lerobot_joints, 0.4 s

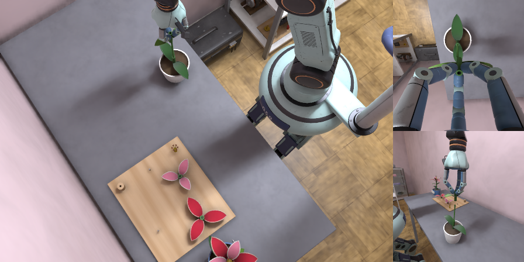R joints 57 7 109 8 59 -26, 231 -347 1086, 1 0 -100, 82 -57 1, 7, tips 0 -11 146, 11 7 146, -10 6 146. Torso joints 277. Base. Camera 550 203 2160, -17 -23 -96, -79 61 0
{"j1.pos": 57.3, "j2.pos": 7.3, "j3.pos": 109.0, "j4.pos": 8.0, "j5.pos": 59.2, "j6.pos": -26.2, "grip.pos": 5, "thumb_x.pos": 0.0, "thumb_y.pos": -10.6, "thumb_z.pos": 146.1, "index_x.pos": 10.9, "index_y.pos": 6.6, "index_z.pos": 146.0, "middle_x.pos": -9.8, "middle_y.pos": 6.1, "middle_z.pos": 145.9, "t1.pos": 277.0, "forward.pos": 0.0, "left.pos": 0.0, "turn_left.pos": 0.0}

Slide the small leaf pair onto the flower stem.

{"j1.pos": 54.1, "j2.pos": 10.1, "j3.pos": 104.2, "j4.pos": 7.6, "j5.pos": 60.9, "j6.pos": -22.6, "grip.pos": 0, "thumb_x.pos": 0.0, "thumb_y.pos": -5.7, "thumb_z.pos": 143.6, "index_x.pos": 3.9, "index_y.pos": 2.3, "index_z.pos": 142.8, "middle_x.pos": -4.1, "middle_y.pos": 3.6, "middle_z.pos": 143.6, "t1.pos": 277.0, "forward.pos": 0.0, "left.pos": 0.0, "turn_left.pos": 0.0}
